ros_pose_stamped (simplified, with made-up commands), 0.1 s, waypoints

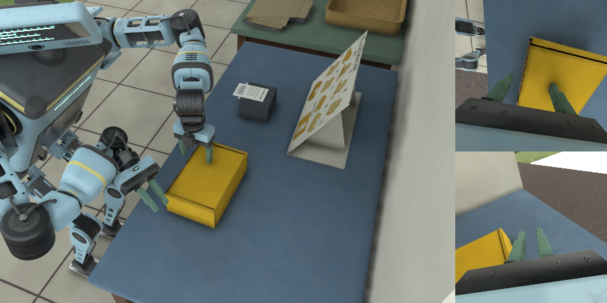R 544 -186 913, 83 -37 -42, -40 -92 2, 22. L 542 42 869, 1 -1 -100, 100 -4 1, 75. Base. Camera 937 -680 1755, -26 63 -73, 93 37 -1
right_pose: {position: {x: 0.5436, y: -0.1857, z: 0.9126}, orientation: {x: 0.826, y: -0.165, z: 0.526, w: 0.119}}
right_gripper: {position: 0.0223}
left_pose: {position: {x: 0.5423, y: 0.0417, z: 0.8695}, orientation: {x: 0.721, y: 0.693, z: 0.003, w: 0.007}}
left_gripper: {position: 0.0750}
base: {forward: 0.0000, left: 0.0000, turn_left: 0.000}

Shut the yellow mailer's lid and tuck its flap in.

right_pose: {position: {x: 0.5438, y: -0.1850, z: 0.9127}, orientation: {x: 0.826, y: -0.165, z: 0.526, w: 0.119}}
left_pose: {position: {x: 0.5422, y: 0.0423, z: 0.8684}, orientation: {x: 0.720, y: 0.693, z: 0.004, w: 0.009}}
left_gripper: {position: 0.0748}
base: {forward: 0.0005, left: 0.0002, turn_left: 0.000}
